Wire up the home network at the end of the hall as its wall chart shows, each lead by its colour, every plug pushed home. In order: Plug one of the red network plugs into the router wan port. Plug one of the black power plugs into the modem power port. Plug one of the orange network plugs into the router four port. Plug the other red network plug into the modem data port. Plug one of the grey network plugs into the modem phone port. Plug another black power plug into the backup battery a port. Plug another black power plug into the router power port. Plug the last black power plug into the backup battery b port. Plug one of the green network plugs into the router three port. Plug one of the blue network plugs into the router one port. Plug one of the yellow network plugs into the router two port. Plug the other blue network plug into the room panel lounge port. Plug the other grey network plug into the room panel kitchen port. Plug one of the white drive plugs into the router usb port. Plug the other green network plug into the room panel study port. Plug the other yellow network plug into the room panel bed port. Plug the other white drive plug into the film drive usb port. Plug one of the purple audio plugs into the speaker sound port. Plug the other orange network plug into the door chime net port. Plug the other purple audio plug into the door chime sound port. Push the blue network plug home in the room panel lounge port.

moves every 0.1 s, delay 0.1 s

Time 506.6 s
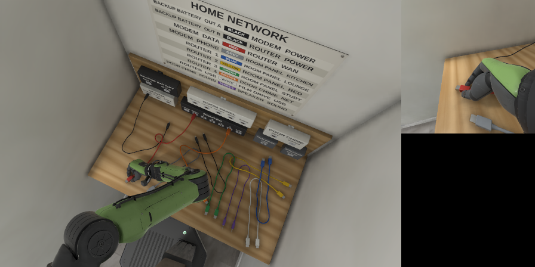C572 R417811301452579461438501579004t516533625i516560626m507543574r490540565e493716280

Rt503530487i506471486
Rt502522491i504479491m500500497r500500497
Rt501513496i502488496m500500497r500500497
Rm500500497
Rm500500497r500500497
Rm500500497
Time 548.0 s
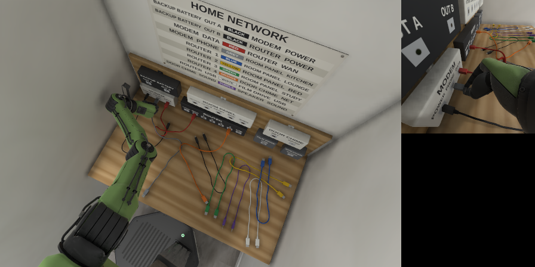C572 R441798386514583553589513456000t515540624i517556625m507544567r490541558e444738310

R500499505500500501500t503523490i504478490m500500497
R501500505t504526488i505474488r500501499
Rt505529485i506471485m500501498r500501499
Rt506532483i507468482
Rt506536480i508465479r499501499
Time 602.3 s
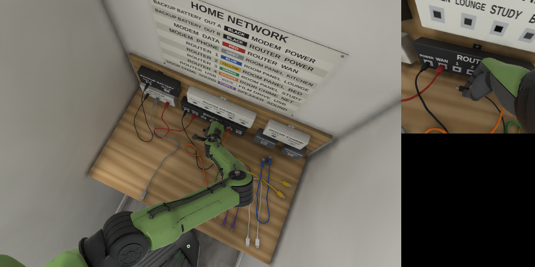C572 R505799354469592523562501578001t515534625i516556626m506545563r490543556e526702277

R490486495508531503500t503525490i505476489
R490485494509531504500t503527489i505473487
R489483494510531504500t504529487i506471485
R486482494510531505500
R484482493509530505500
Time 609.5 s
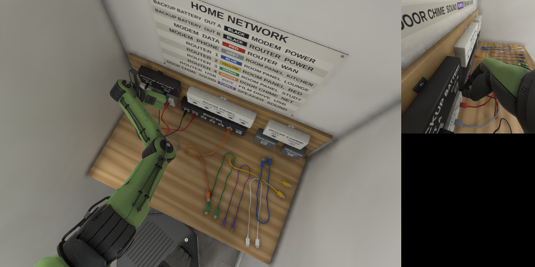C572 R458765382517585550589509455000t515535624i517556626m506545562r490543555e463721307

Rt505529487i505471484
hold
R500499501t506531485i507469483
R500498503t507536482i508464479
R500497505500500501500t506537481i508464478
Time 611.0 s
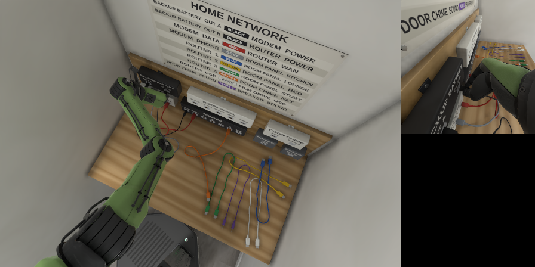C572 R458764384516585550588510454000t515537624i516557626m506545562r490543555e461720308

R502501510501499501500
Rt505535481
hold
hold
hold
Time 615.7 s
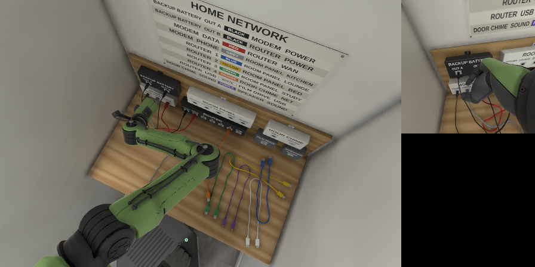C572 R433757368455579543563494577011t515528624i516566626m507544575r490540566e502701298

R471504483499467495500
R472504481499467496500
R474503479499467496500
R476501478500467496500
R479500478499469497500
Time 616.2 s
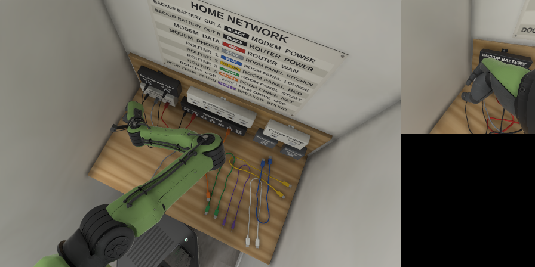C572 R418758357446583511507491599011t515528624i516566626m507544575r490540566e504689303

R482499479499472498500
R485499480499474499500
R487498481499476499500
R490497482499477499500
R491496482498477499500
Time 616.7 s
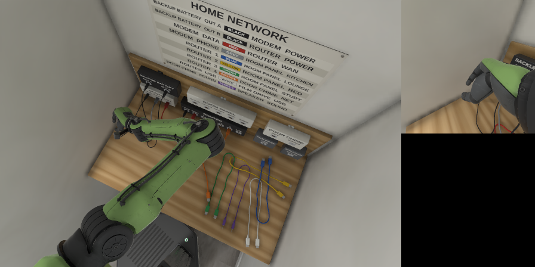C572 R410758345450585484460493592011t515528624i516566626m507544575r490540566e501677309

R492495482498477500500
R494494482498478500500
R496493483498478500500
R498492483498478500500
R499490485497478500500
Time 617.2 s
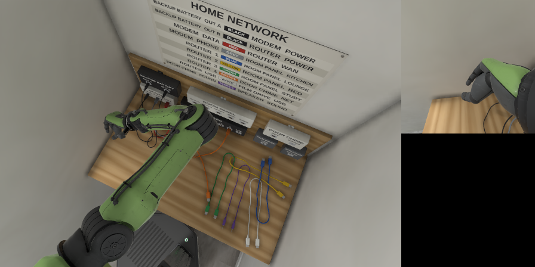C572 R408755334461584463427496568011t515528624i516566626m507544575r490540566e495667316

R500489486497479500500
R501488487497479500500
R502487488497480500500
R502488490497483500500
R502489493497487500500
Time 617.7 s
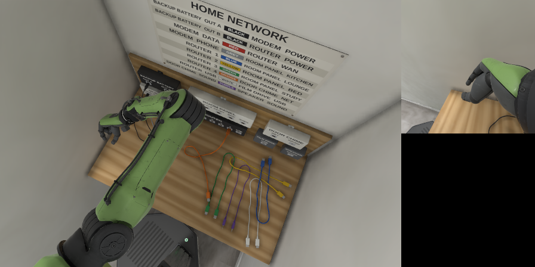C572 R409749328476582448408499540011t515528624i516566626m507544575r490540566e488659320

R503489494498488501500
R504488494497487501500
R506480493496480500500
R509470493494473500500
R509466495493473500500
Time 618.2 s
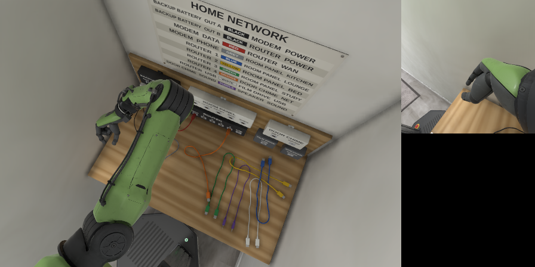C572 R412741324493579439401499511011t515528624i516566626m507544575r490540566e480653323

R508468497494477500500
R506480498496486500500
R503492498
hold
hold
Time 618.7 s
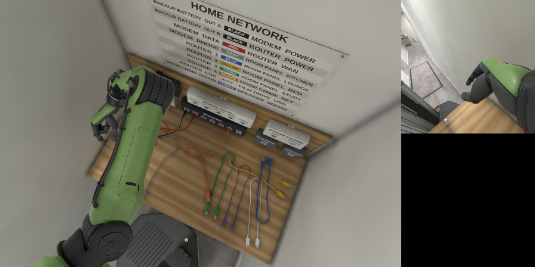C572 R416730323510574434401499483011t515528624i516566626m507544575r490540566e469645326

R500500500
hold
hold
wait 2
B500500498
B500500490
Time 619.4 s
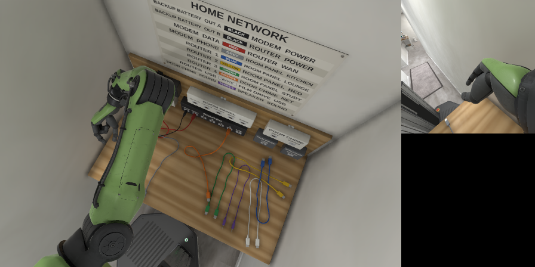C572 R416730323510574434401499483011t515528624i516566626m507544575r490540566e470645326

B500500479
B500500468
R502500500 B500500458
B500500448
B500500440
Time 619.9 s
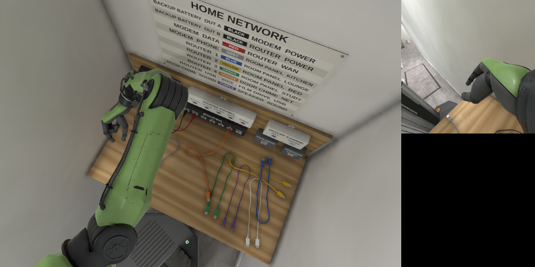C572 R429730324503574433400499494011t515528624i516566626m507544575r490540566e485645320

R501500499 B500500434
B500500428
B500500422
B500500420
B500500419
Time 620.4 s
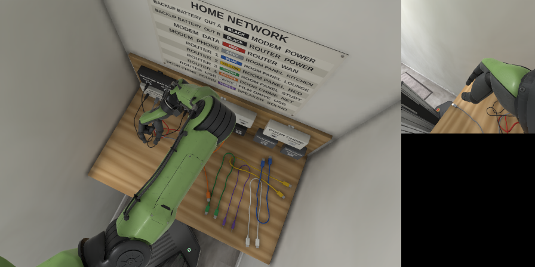C572 R460730320486574434402499520011t515528624i516566626m507544575r490540566e514645301

B500500419
B500500421
B500500424
B500500429
B500500435
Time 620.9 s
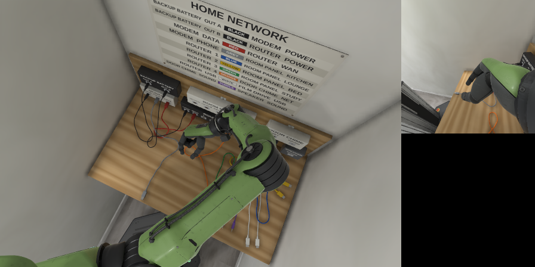C572 R493730306467574441412499547011t515528624i516566626m507544575r490540566e538645273

B500500442
B500500451
B500500461
B500500471
R499499501 B500500482
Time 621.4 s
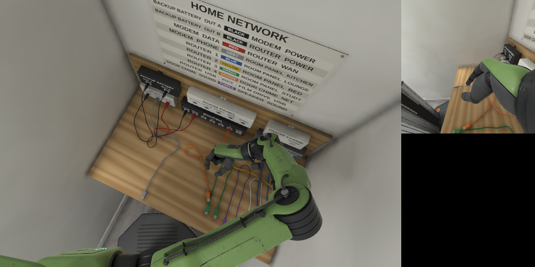C572 R511730293457574448422499563011t515528624i516566626m507544575r490540566e549645254

B499500493
R498499501 B490500499
R498500500 B476500501
B461500501
B453500500
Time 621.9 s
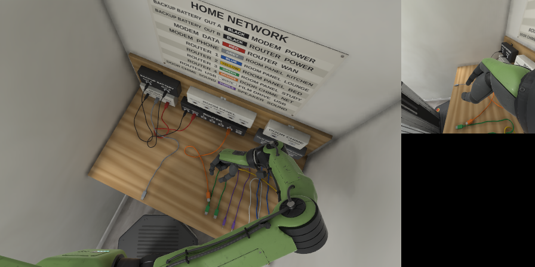C572 R512730289456574449424499564011t515528624i516566626m507544575r490540566e549645248

B453500500
R500499499500500500500 B462500500
B478500500
R500502507 B493500505
B500500519
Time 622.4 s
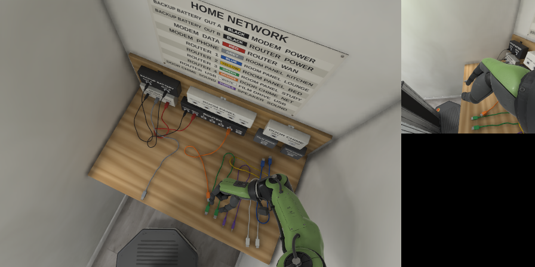C572 R512729265456574450424498565011t515528624i516566626m507544575r490540566e549645228

B501500533
B501500538
B500500529
hold
hold
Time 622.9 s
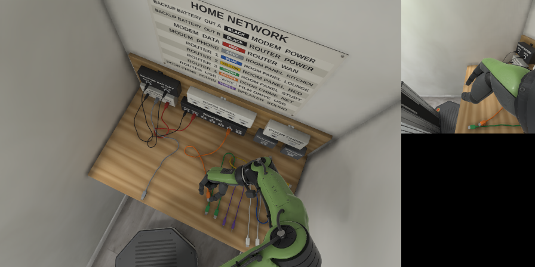C572 R503730274461574445418499557011t515528624i516566626m507544575r490540566e544645239

hold
hold
hold
hold
R499500500
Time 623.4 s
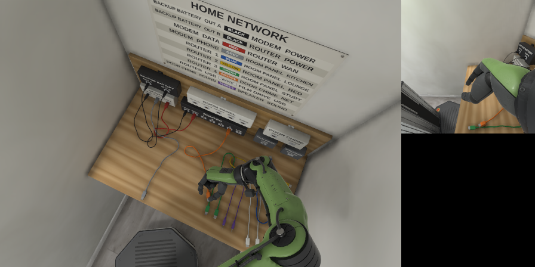C572 R503730274461574445418499557011t515528624i516566626m507544575r490540566e544645239

R500503500e500503500
R500508500e500508500
R500513500e500513500
R500517500e500517500
R500520500e500520500
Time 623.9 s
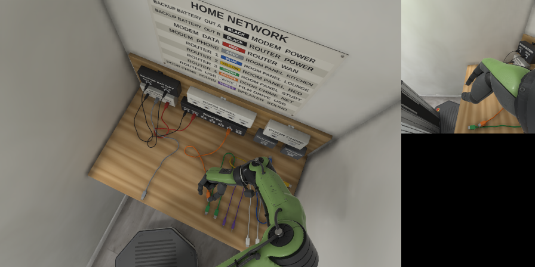C572 R503733274461574445418499557011t515528624i516566626m507544575r490540566e544648239

R500524501e500522500
R500528501e500524501
R499527501e500524501
R499525501e500523500
R499523501e500522500
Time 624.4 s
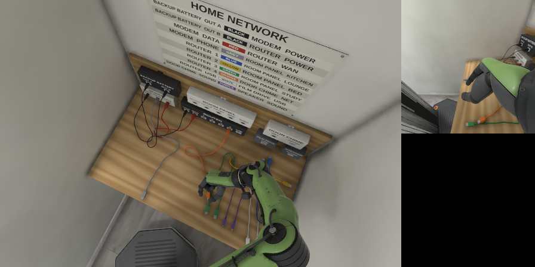C572 R503747274462574445418499557011t515528624i516566626m507544575r490540566e544663240

R500522501e500522500
R500523501e500522500
R500524501e500523500
R499524501e500523500
R499524501e500522500
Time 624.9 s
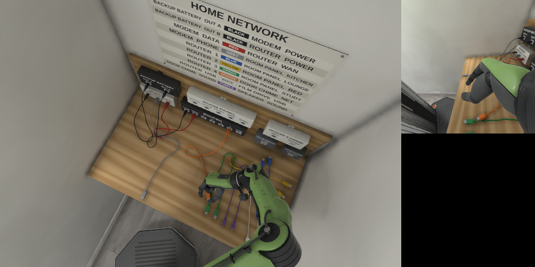C572 R503760274462574445418499557011t515528624i516566626m507544575r490540566e544675240

R499524501e500522500
R500524501e500523500
R500523501e500522500
R500523501e500522500
R499524501e500522500
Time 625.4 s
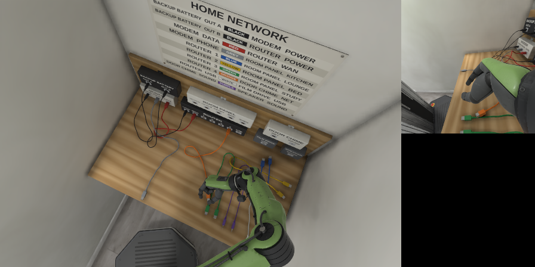C572 R503771274462574445418499557011t515528624i516566626m507544575r490540566e544685240

R499523501e500522500
R500523501e500522500
R500524501e500522500
R500524501e500523500
R499523501e500522500
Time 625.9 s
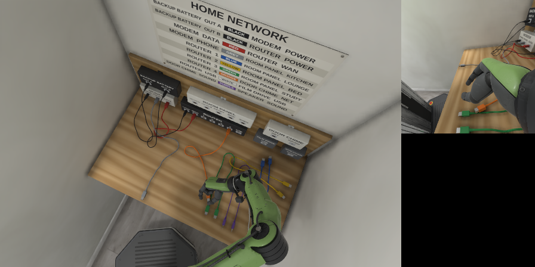C572 R503783274462574445418499557011t515528624i516566626m507544575r490540566e544698240

R499523501e500522500
R500521501e500522500
R500518501e500521500
R500513501e500516500
R500508500e500509500
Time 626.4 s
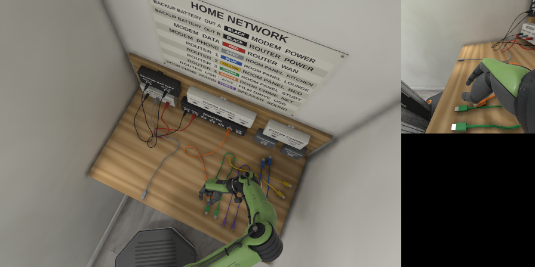C572 R503795274461574445418499557011t515528624i516566626m507544575r490540566e544711239

Re500504500
R499502499
hold
hold
R500500500
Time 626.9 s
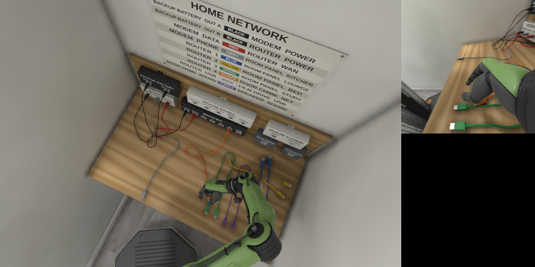C572 R503797274461574445418499557011t515528624i516566626m507544575r490540566e544712239

hold
R501500500501495499500
R503500500502489497500
R506500499502483497500
R507500498502480498500
R506508495503484500500
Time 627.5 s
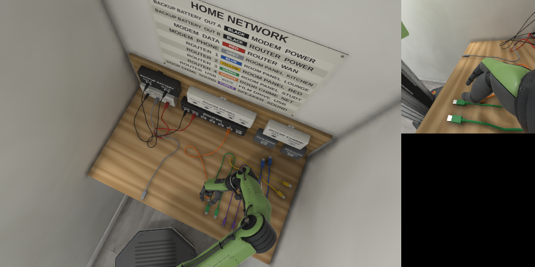C572 R506797274476577440407500537011t515528624i516566626m507544575r490540566e537709248

R503517491503491500500
R501520491503496500500
R500517493
R499510496501500499500
hold
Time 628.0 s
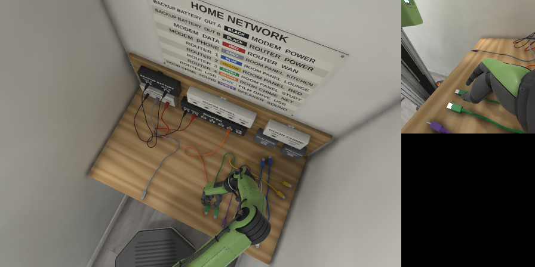C572 R507805270482579442404499529011t515528624i516566626m507544575r490540566e536712251

hold
hold
R500506498501502500500
R499513496503505499500
R499514496503504499500
R499510497502502499500
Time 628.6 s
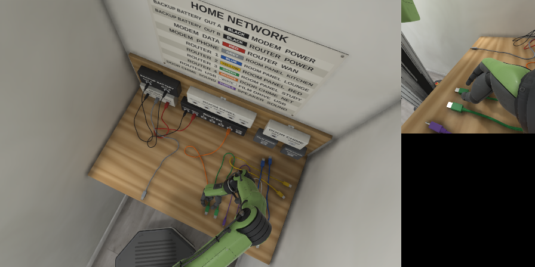C572 R506809269480581445406499533011t515528624i516566626m507544575r490540566e538714249

R499507498
R499505498501500500500
hold
R500501500
Rt500503500i500495500
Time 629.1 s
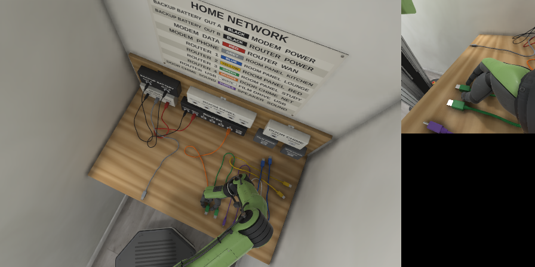C572 R506811268480582446406499534011t515529624i516566626m507544575r490540566e538714248

R500501500500500500500t500504500i500494500
Ri500494500
Rt499504500i500493500
R500501500t499504500i501493499
Rt500505498i501492497m500500499
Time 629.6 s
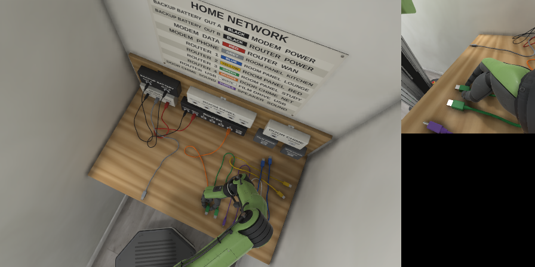C572 R506811268480582446406499534006t515531624i515560626m507544575r490540566e538714248

Rt501516494i503482492m500500497r500500497
Rt502526489i505474487
Rt502529488i505473487m500500497r500500497
Rm500500497r500500497
Rm500500497r500500497
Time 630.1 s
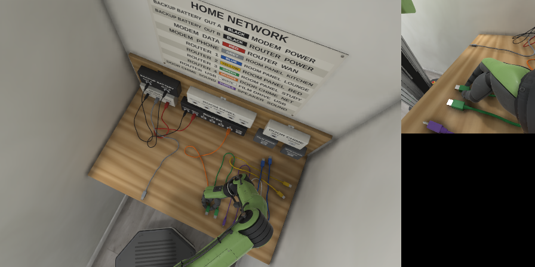C572 R506811268480582446406500534003t516533624i517557625m507544571r490540563e538714249

Rm500500497r500500497
Rm500500497r500500497
R500499500
R500493501498500501500m500500497r500501498
R500484503495500502500t503525490i504476489m500500497r500501498
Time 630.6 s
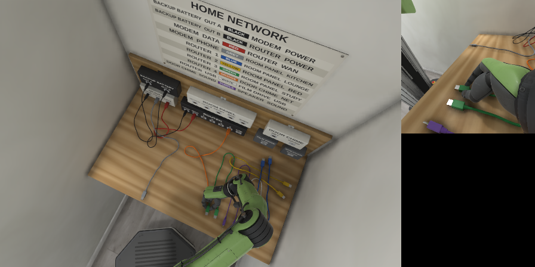C572 R506811268480582446406499534003t515533624i517557625m507544567r490540558e538714249

R503475504493499503500t502517494i502483493m500500497
R504471505492500504500t502512496i502488495m500501498r500501499
R500480503492507502500t502514496i502486495m500501498
R492492503494514499500t502513496i502487495r500501499
R478495515500520496500i502487496r499502499
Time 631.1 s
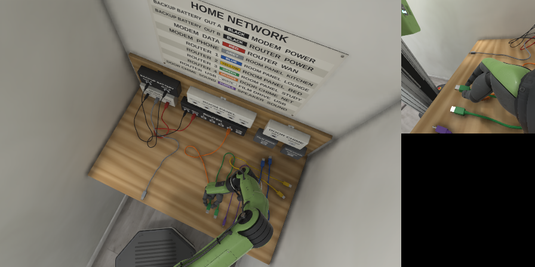C572 R506800270473574438408500540004t515532624i516558625m507545563r490542556e539712246

R466491529506524493500
R463488535509526492500t502514496i503486495
R467487533509525494500t502517494i503482493
R474488528509523497500t502520493i503479491
R480489523508520498500t503523492i504477490
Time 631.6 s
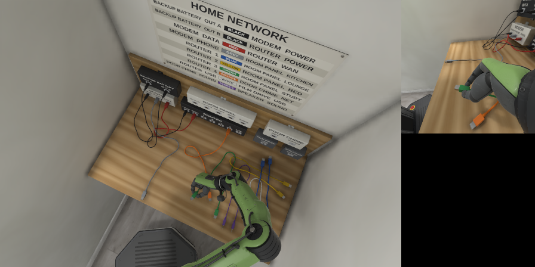C572 R491796284461582458430504571004t516533624i516558626m507545562r489544555e542706239

R485491519507518499500t503525490i505475488
R487491516506516499500t503528488i506472486
R489492514506515500500
R491492512506514500500t502521492i504479491
R493492511506514500500t501512496i502487495
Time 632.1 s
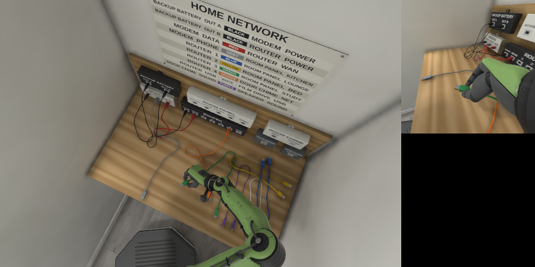C572 R482790295453587484459495591003t516533624i516558625m507545562r489544555e545705233

R494492511506514500500
R495493510506514500500
R497493508506514500500
R499494506506514499500
R501494505505514499500
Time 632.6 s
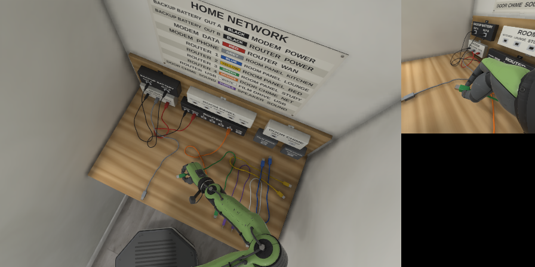C572 R480786301452588506483484597004t516533624i516558625m507545562r489544555e546706230

R503495504505514499500
R504495503505514499500
R505496501505514499500
R507496500505513499500
R508497499505513498500
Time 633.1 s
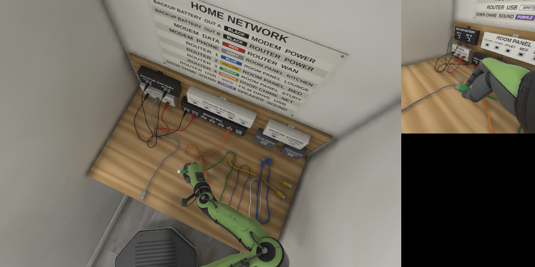C572 R482784303458587525508476597004t516533624i516558625m507545562r489544555e548708228

R510498497504513497500
R512499496504514496500
R516500495504515496500
R528501496505519493500
R541502496506523489500
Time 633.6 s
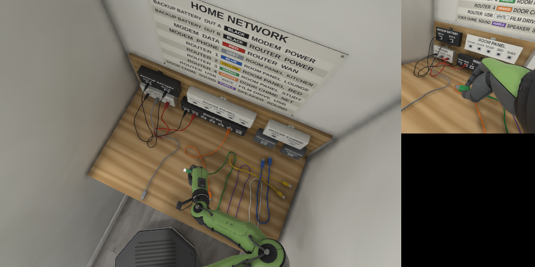C572 R489783303470587540528468590004t516533624i516558625m507545562r489544555e549711227

R551503493505526486500t501514496i502486495
R555504489504527485500t501517494i503483493
R555504483502526483500t502520493i504480492
R553504477500525482500t502523491i504477490
R550505470498524481500t503526490i504475489
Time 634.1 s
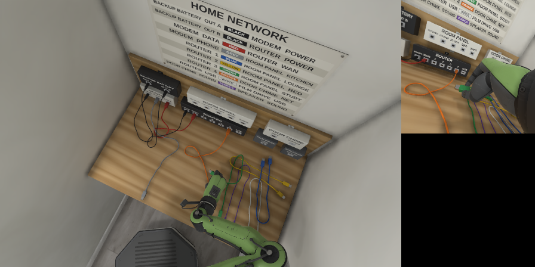C572 R519784297517584551556449565004t516533624i519558626m507545562r489544555e551719224

R546504465496522480500t504528488i502472486
R538503465495519482500
R530502468495516485500
R518501480496510491500
R507500492498504496500
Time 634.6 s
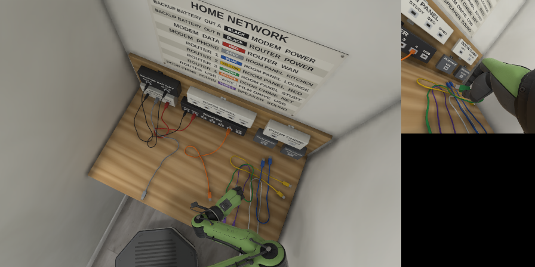C572 R540786280556576534558435549003t515534624i516558625m507545562r489544555e552724224

R502500499t504524490i505475489
Rt503516494i503483493
R500500500t502512497i502487496
Rt501512496 B500500504
B500500516
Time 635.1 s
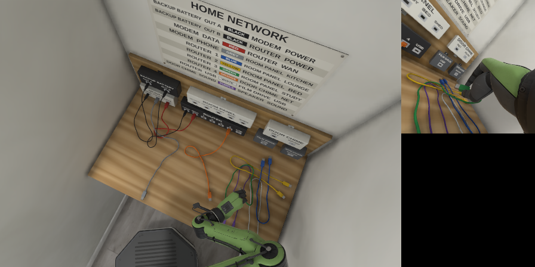C572 R541786279558575532558435549004t517533624i516558626m507545562r489544555e552724224

B500500531
B500500546
R499500501 B500500558
R499500501 B500500567
B500500571
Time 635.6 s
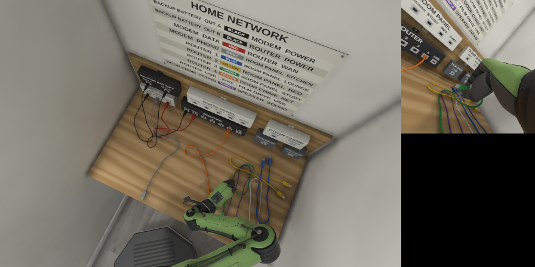C572 R524786295552575541550435557004t517533624i516559626m507545562r489544555e542724245

R499499501500500500500 B500500573
R499499500 B500500572
B500500567
B500500558
B500500547
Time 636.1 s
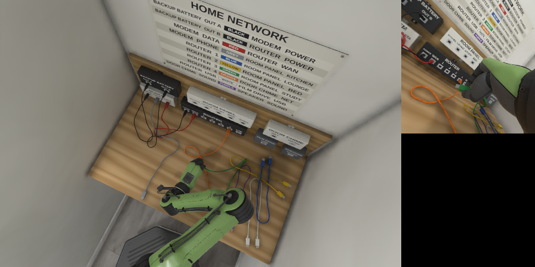C572 R494786314541575551535435567004t517533624i516559626m507545562r489544555e526724267

B500500532
B500500516
R501500499
hold
Rt500512497i503486495
